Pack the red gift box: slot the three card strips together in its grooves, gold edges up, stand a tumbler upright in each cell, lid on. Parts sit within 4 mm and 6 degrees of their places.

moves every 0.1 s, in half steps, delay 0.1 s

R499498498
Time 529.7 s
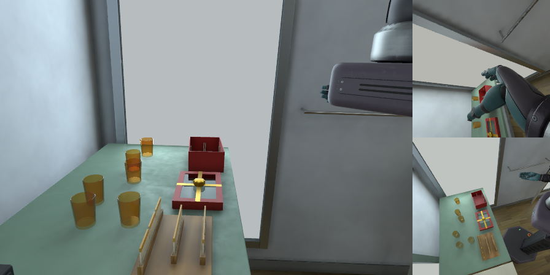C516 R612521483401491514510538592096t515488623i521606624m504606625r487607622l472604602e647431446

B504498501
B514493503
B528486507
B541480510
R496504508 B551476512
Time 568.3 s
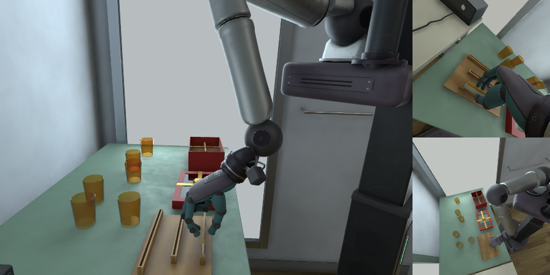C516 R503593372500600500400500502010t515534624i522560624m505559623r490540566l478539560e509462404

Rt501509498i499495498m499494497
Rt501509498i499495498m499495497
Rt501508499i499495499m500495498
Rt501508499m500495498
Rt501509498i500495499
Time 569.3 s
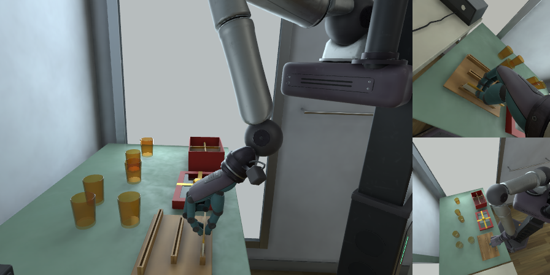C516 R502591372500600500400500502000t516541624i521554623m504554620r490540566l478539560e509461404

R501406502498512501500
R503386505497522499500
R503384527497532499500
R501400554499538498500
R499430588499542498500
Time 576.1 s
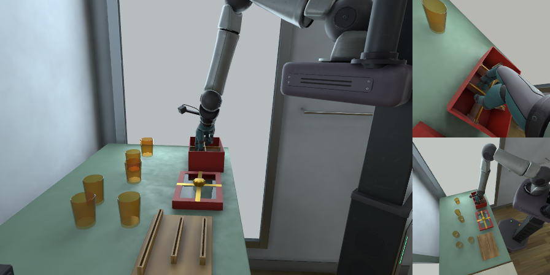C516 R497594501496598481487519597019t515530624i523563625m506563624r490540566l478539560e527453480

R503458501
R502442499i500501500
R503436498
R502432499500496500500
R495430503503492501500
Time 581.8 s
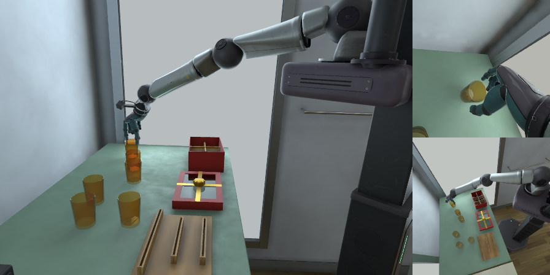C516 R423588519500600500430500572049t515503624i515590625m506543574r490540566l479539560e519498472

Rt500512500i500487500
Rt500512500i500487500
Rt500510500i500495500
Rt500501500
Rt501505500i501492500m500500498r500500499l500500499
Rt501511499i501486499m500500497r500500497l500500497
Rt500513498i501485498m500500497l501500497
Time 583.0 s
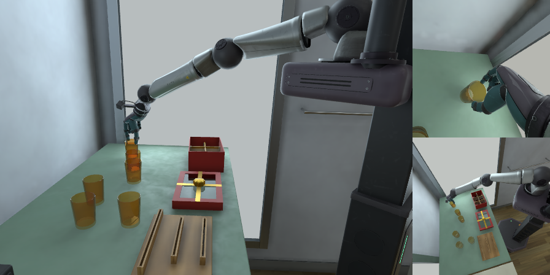C516 R423588519500600500430500572034t515512624i514578625m506544568r491540560l479540555e519498472

Rm500500497r500501497l500501498
hold
Rm500501498l500501498
R506496499m500501498r499501499
R506494499
hold
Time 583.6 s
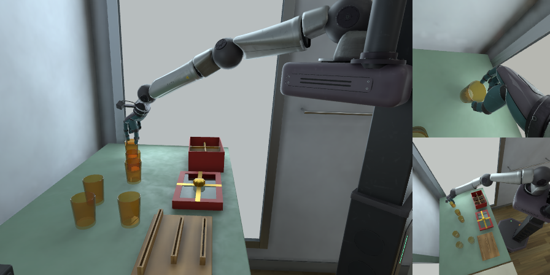C516 R423588519500600500430500572034t515512624i515578625m506545563r490541557l478541552e520497473

Rt501516498r500501499l500501499
hold
hold
R503464498
R503430498500504500500
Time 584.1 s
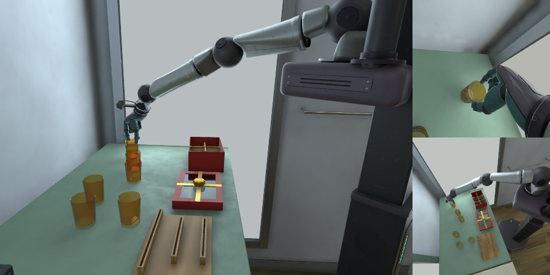C516 R423588519500600500430500572034t515513624i515579625m506545563r490542556l478542551e520496474

R509394499500506500500e502382529
R521382496500508500500
R552390493500510500500
R584410487498512501500
R615442484498512501500
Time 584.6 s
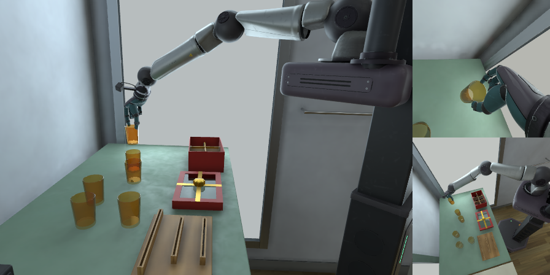C516 R427567519499600500434500575034t515513624i515579625m506545563r490542556l478542551e523466480

R630466482498512501500
R637486481499512498500
R637494481499510498500
R635500479499510498500
R638500480497508499500
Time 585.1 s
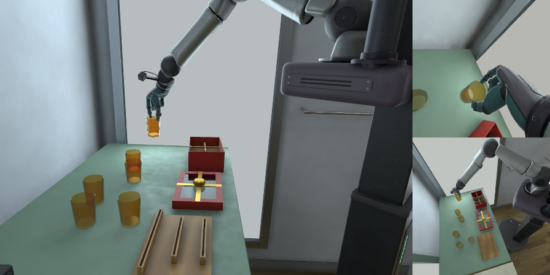C516 R454561515499600500441499580034t515513624i515579625m506545563r490542556l478542551e529441475

R638500480497510499500
R639500481497510499500
R635504482500510500500
R628506481500510500500
R605508484
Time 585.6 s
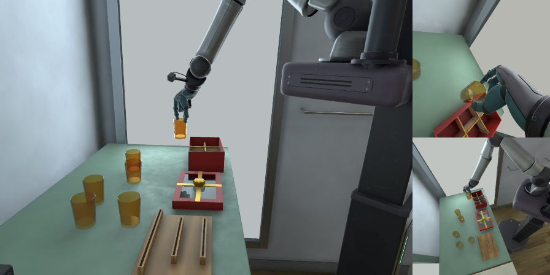C516 R483562512499600499446500584034t515513624i515579625m506545563r490542556l478542551e540431480

R579508486498506501500
R547508492
hold
hold
hold
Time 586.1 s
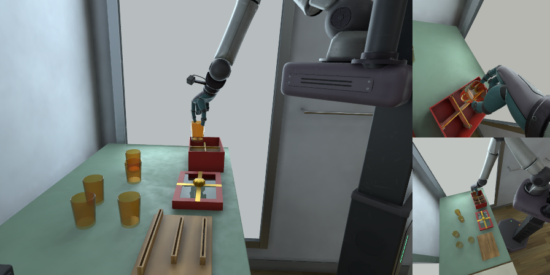C516 R495563509498600499449500586034t515513624i515579625m506545563r490542556l478542551e545430484

hold
hold
hold
R501500502
hold
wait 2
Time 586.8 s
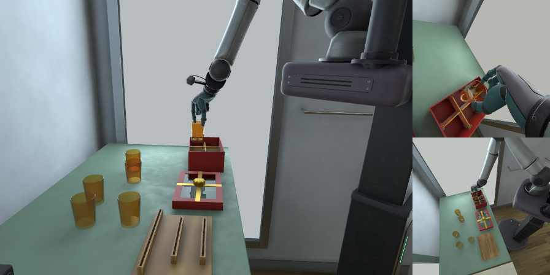C516 R495564510499600499449500586034t515513624i515579625m506545563r490542556l478542551e545430484

hold
R503520501
R504542502502500499500
R504566502
R503574501t502515498r500501500
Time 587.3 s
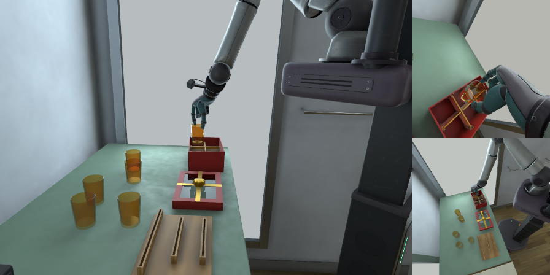C516 R495571510499600499449500586034t515513624i515579625m506545563r490542556l478542551e543435487

R502574499e489572535
R503568498
R504554500
R503542501
R502532499
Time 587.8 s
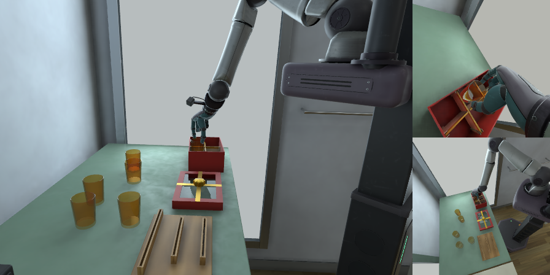C516 R495583510499600499449500586034t516513624i515579625m506545563r490543556l478542551e541449492

R502524499
R502514499
hold
hold
hold
Rt500512499i501488498
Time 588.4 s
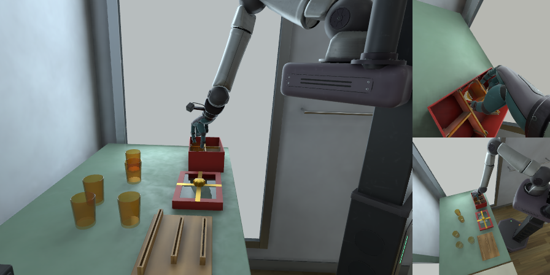C516 R495587510499600500449500586034t516513624i515579625m506545563r490543556l478542551e540452493

R503498498500498500500t500504500i500496500
Rt500499500i500501500
Rt500497500i500503500
R503498501t500497500i500503500
hold
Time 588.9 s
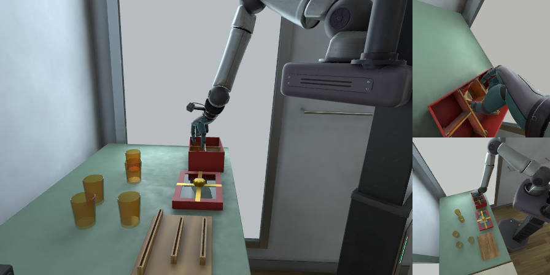C516 R495587510499600500449500586039t516509624i515582626m506545563r490543556l478542551e540452493

Rt500499500i500502500m500500501r500500501l500500501
R503494501t500495500i500507500m500499505r500498503l500498504
R507470500t499492500i500510500m500500506r500497504l500499503
R503444498m500500506r500498506l500499504
R477432486m500500506r500500504l500500503
R440442472r500500502l500500503
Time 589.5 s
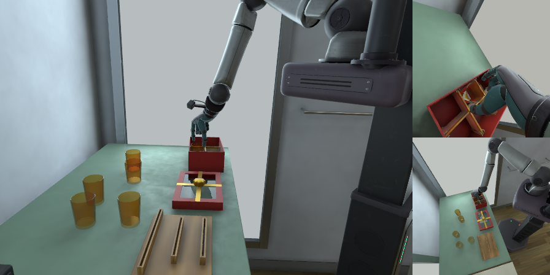C516 R496581510499600500449500586052t515502625i515592626m506544570r490540562l478540555e541445491

R405464458m500500503r500500502e440480434
R388484452r500500502l501500502e429502431
R381494449r500500503l501498502e429514431
R380498448e431528435
R380498448l500499501e440532441
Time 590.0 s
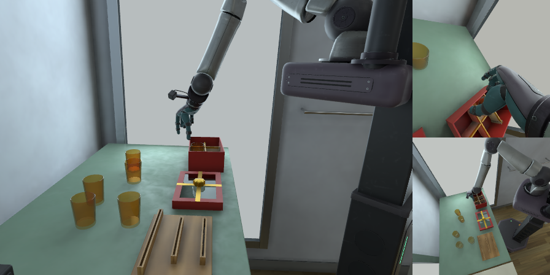C516 R472576500499600499449500586052t515501624i515593626m506544574r490540566l479539559e528444477

R383498448e447540449
R384500450502500499500e453548459
R383502448
R386508449
R390516453
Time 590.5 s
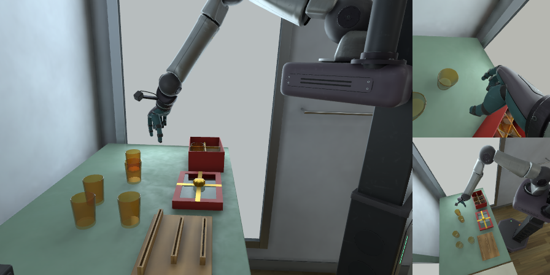C516 R446576489500600500448500586052t515501624i515593626m506544574r490540566l478539559e517454467

R412520461
R434520470
R466512483
R487506494
hold
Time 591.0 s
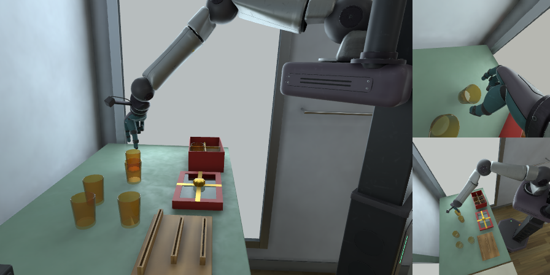C516 R433580484501600500449500586052t515501624i515593626m506544574r490540566l478539559e513466463

R502498499
hold
hold
R503498501500502500500
R504508500t500505500i500496500
R504524500
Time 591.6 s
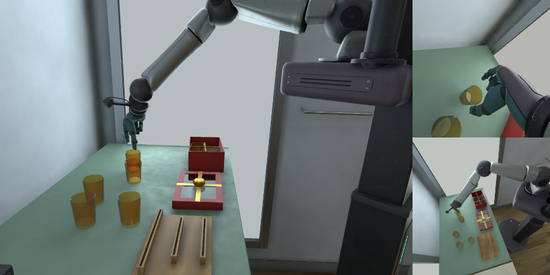C516 R432580484500600500449500586051t515502624i515592626m506544574r490540566l478539559e513466463

R504538500i500496500
R504542500t500504500i500496500
R504534500t500504500i500496500
Rt500504500i500496500
Rt500504500i500496500
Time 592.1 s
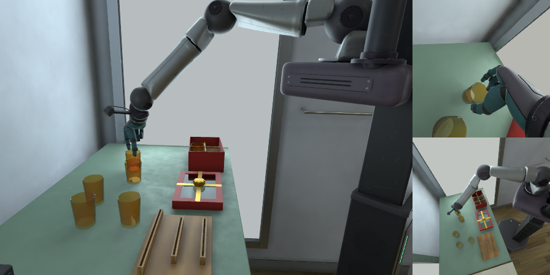C516 R433588483500600500449500586041t515509624i515585626m506544574r490540566l478539559e512473462

Rt500504500i500496500
R504498500t500504500i500495500
Rt500503500i500495500
Rt500499500i500499500
Rt501505500i501495500m500500499r500500499l501500499
Rt501511499i501489499m500500497r500500497l501500497
Rt501515498i501486498
Rm500500497r500500497l501500497
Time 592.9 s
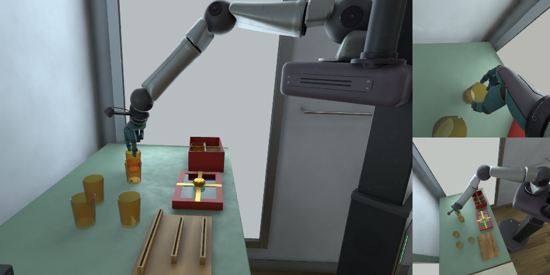C516 R433588483500600500449500586034t515513624i515579626m506544572r490540564l479539558e512473462

Rt500516498i501484498m500500497r500500497l501501497
Rm500500497r500500497
Rm500500497r500500497l500500498
Rm500500497r500500497l500500498
R503492501
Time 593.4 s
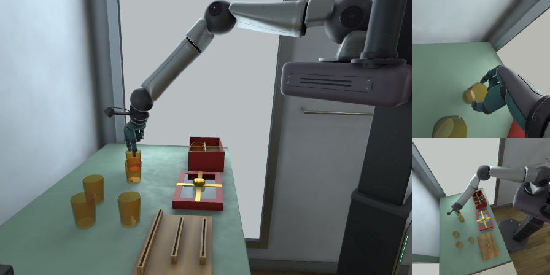C516 R433588483500600500449500586033t515513624i515579626m506544567r491540559l479540553e512473462

R503466501t501516498m500500497r499501498l500501498
R503434501
R507400503
R517386504m500501498r500501499l500501499
R545392512e534394517
